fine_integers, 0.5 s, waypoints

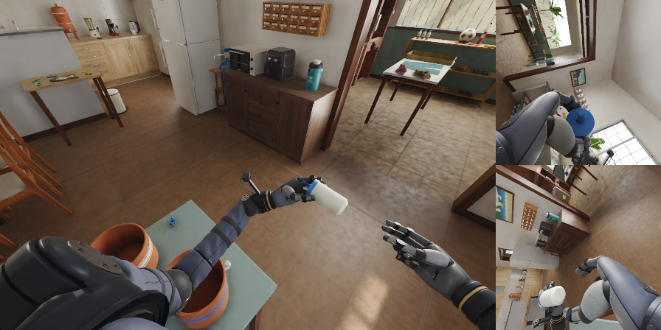R 499 -112 380, 18 98 0, 85 -16 -50, 70, tips 15 4 125, 24 89 125, 6 90 125, -10 40 66, -21 39 60. L 539 71 381, -19 -85 50, -98 20 -2, 45, tips 15 -15 124, 24 -73 125, 6 -75 125, -10 -42 56, -22 -42 51. Base. Head 31 41. Camera 122 43 800, 64 39 -66, 52 -86 0
49872,-11205,37959,-15044,-6975,-9493,6995,1493,449,12453,2365,8924,12534,598,8963,12533,-983,4033,6604,-2128,3899,5973,53935,7086,38078,6956,-8893,12433,4473,1467,-1458,12397,2400,-7343,12528,628,-7519,12502,-1009,-4206,5616,-2202,-4219,5090,0,0,0,5429,7193

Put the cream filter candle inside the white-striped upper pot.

49875,-11189,37972,-15051,-6974,-9491,7042,1506,416,12452,2363,8943,12533,599,8981,12535,-963,4039,6608,-2058,3904,5967,52974,3820,37660,6453,-7676,12837,2987,1693,-3735,11992,2273,-6332,12334,616,-6385,12211,-1059,-4159,5680,-2166,-4220,5076,-1,1,0,5424,7194
